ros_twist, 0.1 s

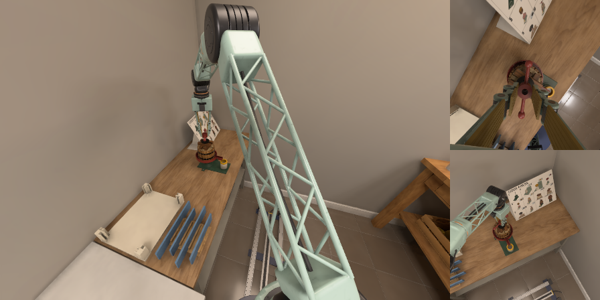R 957 0 1104, -1 1 -100, -26 -97 -1, 33. Base. Head -20 36. Camera 63 180 1601, 76 -28 -58, -34 -94 0

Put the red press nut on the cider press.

twist: {linear: {x: 0.001, y: -0.001, z: -0.022}, angular: {x: 0.00, y: 0.00, z: 0.00}}
gripper: {position: 0.001}
cmd_vel: {linear: {x: 0.000, y: 0.000}, angular: {z: 0.00}}
head: {pan: 0.00, tilt: 0.00}
